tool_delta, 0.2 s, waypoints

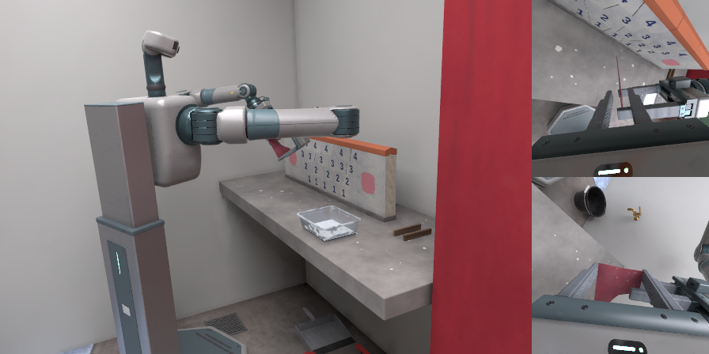R 19 332 1796, -67 54 52, -46 -84 28, 95. L 20 301 1833, 43 84 -32, 68 -53 -50, 34. Base. Camera 592, -2 25 97, 100 6 0

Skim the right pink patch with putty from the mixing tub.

R500500500500500500491 L499500524 B500500500
